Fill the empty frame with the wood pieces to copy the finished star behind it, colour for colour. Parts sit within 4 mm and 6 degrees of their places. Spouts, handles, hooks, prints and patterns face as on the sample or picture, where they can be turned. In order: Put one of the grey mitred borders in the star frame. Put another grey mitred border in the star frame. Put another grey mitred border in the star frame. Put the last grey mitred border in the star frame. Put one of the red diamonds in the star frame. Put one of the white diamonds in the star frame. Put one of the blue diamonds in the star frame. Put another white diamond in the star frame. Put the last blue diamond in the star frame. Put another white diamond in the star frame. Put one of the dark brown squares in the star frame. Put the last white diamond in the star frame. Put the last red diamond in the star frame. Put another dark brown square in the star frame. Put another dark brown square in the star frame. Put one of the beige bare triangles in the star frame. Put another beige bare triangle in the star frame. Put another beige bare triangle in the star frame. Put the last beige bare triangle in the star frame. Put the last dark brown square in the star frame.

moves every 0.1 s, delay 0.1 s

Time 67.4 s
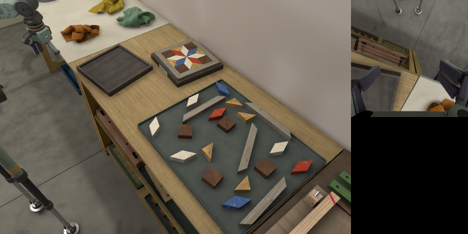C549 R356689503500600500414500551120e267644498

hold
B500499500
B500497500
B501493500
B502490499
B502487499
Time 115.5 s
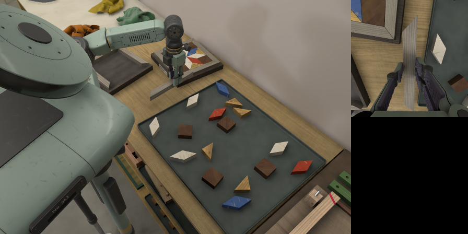C549 R497695473500600500565500424027e411649455

R455500527500498500500
R455500527500497500500
R454500528500497501500
R454500527500497501500
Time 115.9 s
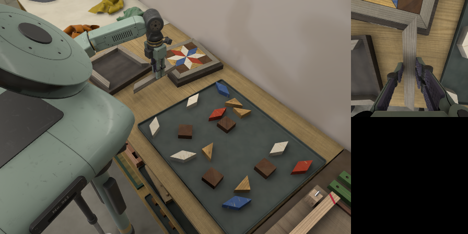C549 R477695485501600500568500426027e398653450

R454500527e479497484
R456502526501498500500e482491483
R458504525501497501500e485495486
R464507521
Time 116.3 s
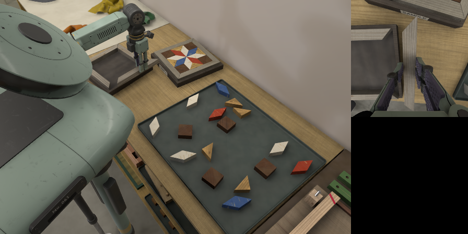C549 R458696496500600500570500429027e388653443

R472510517500498500500
R483511511
R492511505
R497507501
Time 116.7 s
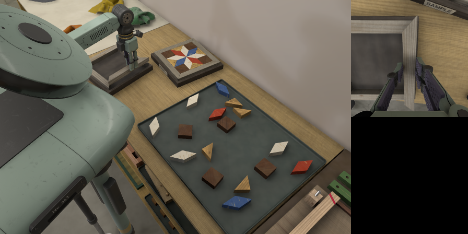C549 R447700502500600500572500431027e384655440

hold
hold
hold
R501501500
R501502500
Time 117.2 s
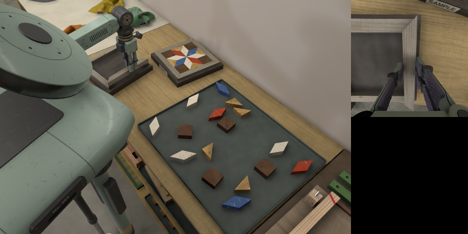C549 R447701503500600500572500431027e383656440

R500505500
R500507500
R500511500
R501513500
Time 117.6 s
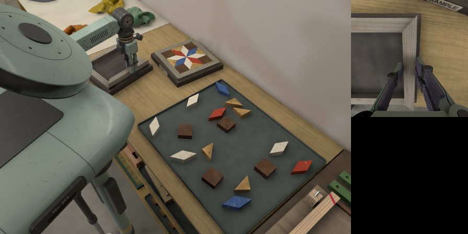C549 R447704503500600500572500431027e383657440

R501512500
R500508499
R500504499
R500502499
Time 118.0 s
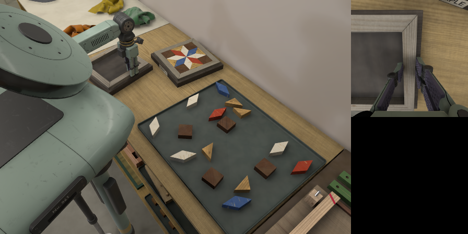C549 R447708502500600500572500431027e383659441

R501501500
hold
hold
R500500500500500500510
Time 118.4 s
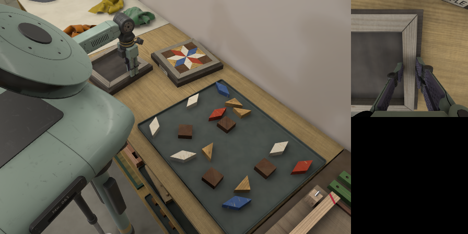C549 R447709502500600500572500431027e382659441

R500500500500500500506
R500500500
hold
hold
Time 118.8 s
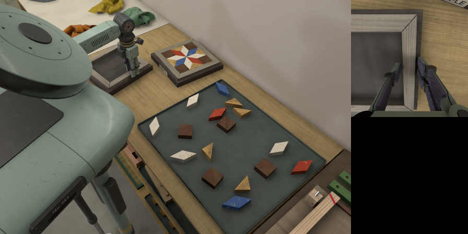C549 R447709502500600500572500431037e383660441

hold
hold
hold
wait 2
R501491499
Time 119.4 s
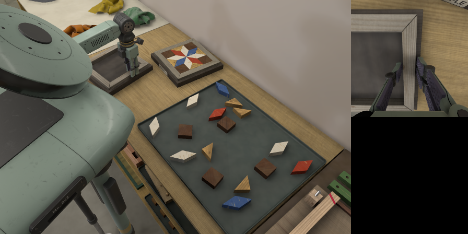C549 R447709502500600500572500431033e383660441

R503482497500500500518
R516480488
R530484478
R540490470
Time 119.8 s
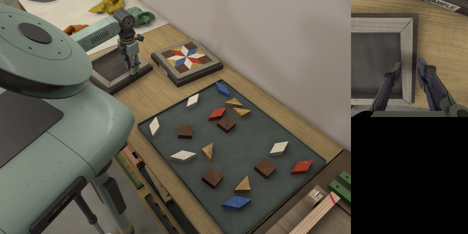C549 R450703500500600500572500431039e384656441

R542495467500499500500
R543498466
R544499466
R545500466
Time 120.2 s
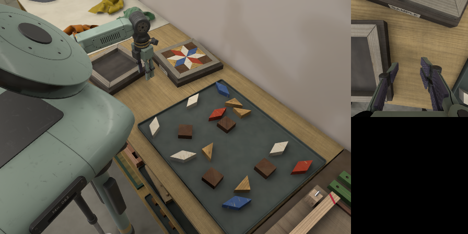C549 R467700487499600501573501431051e389652443

R544500467499499499500
R543500467
R544500466
R545500465500499500500
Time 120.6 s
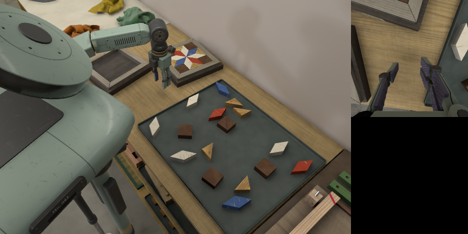C549 R486700472500600500573500432051e400648449

R544501466e537495515
R544500467e540508519
R545500466e543509518
R545500466e545500512
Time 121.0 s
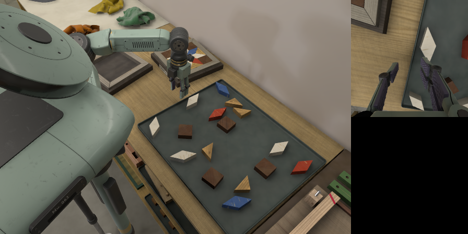C549 R505700457499600501574501433051e416646455

R543500466
R544500466499499499500e548502507
R544500467e550511507
R543501467500499500500e551506502
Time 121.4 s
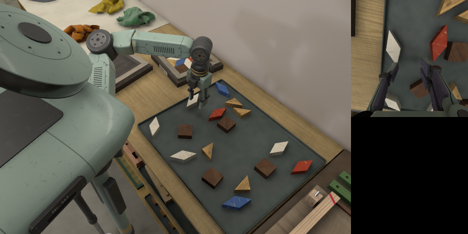C549 R525700442499600500574501433051e437646459

R543501467
R545500466
R544500467
R544500466500499499500
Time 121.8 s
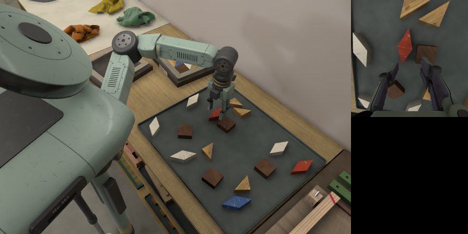C549 R543700428499600500575501434051e459646458

R544500466
R544500466
R544500466
R544500467500499499500
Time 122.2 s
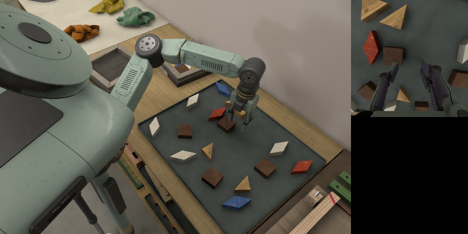C549 R562700413499600500576501435051e481645450

R543500467
R544500467
R544500468
R544500467
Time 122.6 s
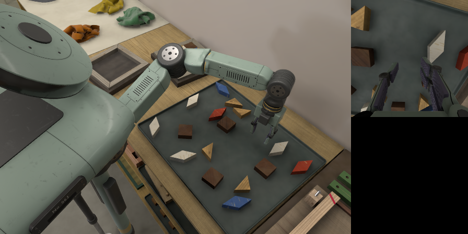C549 R581700398499600500576501435051e500646436

R545501466500499499500
R544502467
R542503470
R537505473
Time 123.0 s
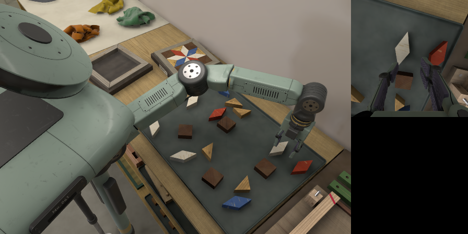C549 R600700384498600500577501436051e517650417

R531507477
R521509486
R512509493
R505507500
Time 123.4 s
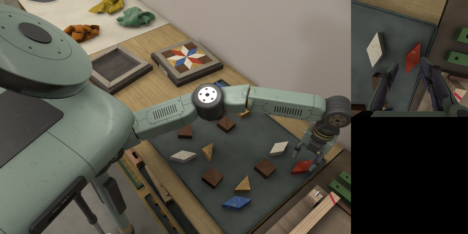C549 R613703373499600500577501436051e527656396

hold
R500500501500499499500
hold
hold
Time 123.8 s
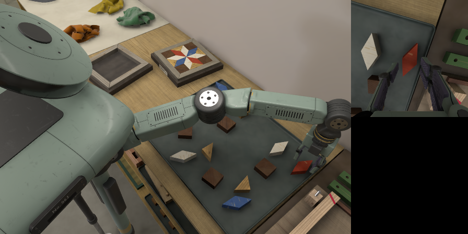C549 R614705373500600500577500436051e527657395

R500505500500501500500
R500511500
R500516500
R500516500
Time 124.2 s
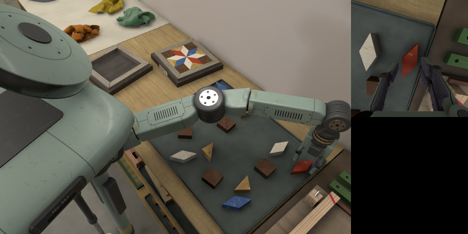C549 R614706373500600500577500436051e527657396

R500512500
R500506500
hold
hold
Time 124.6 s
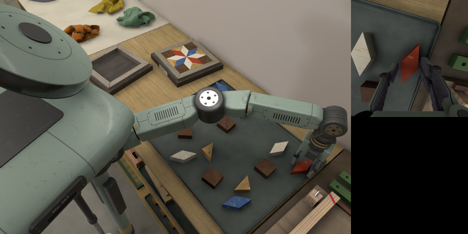C549 R614712373500600500577500436051e527660398

R500500500500500500460
R500500500500500500460
R500500500500500500460
R500500500500500500460
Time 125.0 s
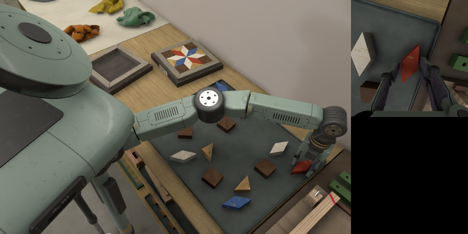C549 R614712373500600500577500436042e527660398

R500500500500500500461
hold
hold
hold
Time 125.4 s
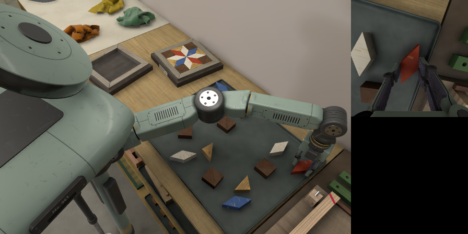C549 R614712373500600500577500436038e527660398

hold
hold
R500491500
R499480501
